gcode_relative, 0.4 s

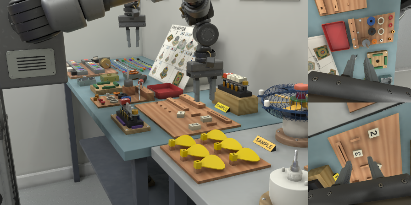R 571 -101 941, -1 0 -100, -100 1 1, 42. L 451 350 1074, 0 0 -100, -95 31 0, 24. Base. Camera 69 -1175 1274, 28 92 -28, 95 -30 -3

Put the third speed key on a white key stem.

T1 G91 G1 X3.9 Y-2.4 Z-22.6
